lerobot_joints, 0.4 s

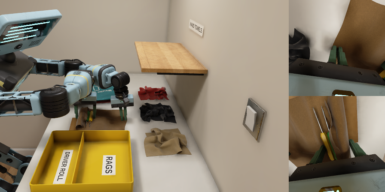R joints 131 14 -93 96 96 -87 -9, 487 0 25, -1 1 -100, -100 0 1, 76. L joints 125 -7 -85 36 82 -89 -48, 680 -3 14, 10 1 -99, -99 0 -10, 6. Torso joints 272. Base. Camera 627 -1196 661, 12 91 -40, 99 -10 5
{"right_j1.pos": 131.3, "right_j2.pos": 13.7, "right_j3.pos": -93.0, "right_j4.pos": 95.7, "right_j5.pos": 96.1, "right_j6.pos": -87.2, "right_j7.pos": -8.5, "right_grip.pos": 69, "left_j1.pos": 125.0, "left_j2.pos": -7.1, "left_j3.pos": -84.9, "left_j4.pos": 35.5, "left_j5.pos": 81.6, "left_j6.pos": -88.7, "left_j7.pos": -47.5, "left_grip.pos": 6, "t1.pos": 272.4, "forward.pos": 0.0, "left.pos": 0.0, "turn_left.pos": 0.0}

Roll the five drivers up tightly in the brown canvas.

{"right_j1.pos": 131.3, "right_j2.pos": 13.7, "right_j3.pos": -93.0, "right_j4.pos": 95.3, "right_j5.pos": 96.1, "right_j6.pos": -87.3, "right_j7.pos": -8.8, "right_grip.pos": 73, "left_j1.pos": 124.8, "left_j2.pos": -7.2, "left_j3.pos": -85.0, "left_j4.pos": 35.3, "left_j5.pos": 81.5, "left_j6.pos": -88.5, "left_j7.pos": -47.6, "left_grip.pos": 7, "t1.pos": 272.4, "forward.pos": -0.1, "left.pos": 0.1, "turn_left.pos": 0.0}
